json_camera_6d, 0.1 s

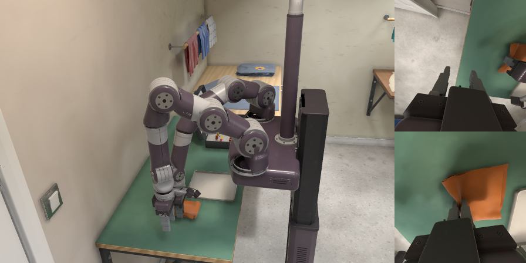R -73 356 1518, 7 86 50, 21 -50 84, 9. L -104 331 1271, 6 88 47, 21 -47 86, 48. Base. Camera 1040, -6 -88 -47
{"right": {"position": [-0.073, 0.356, 1.518], "rotation": [-0.976, -0.048, 0.211, 0.206, -0.501, 0.841], "gripper": 0.009}, "left": {"position": [-0.104, 0.331, 1.271], "rotation": [-0.977, -0.043, 0.211, 0.206, -0.471, 0.858], "gripper": 0.048}, "base": [0.000, 0.000, 0.000]}

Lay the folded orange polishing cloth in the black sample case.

{"right": {"position": [-0.074, 0.333, 1.513], "rotation": [-0.977, -0.045, 0.211, 0.204, -0.505, 0.839], "gripper": 0.005}, "left": {"position": [-0.104, 0.330, 1.271], "rotation": [-0.977, -0.042, 0.211, 0.206, -0.471, 0.858], "gripper": 0.048}, "base": [0.000, 0.000, 0.000]}
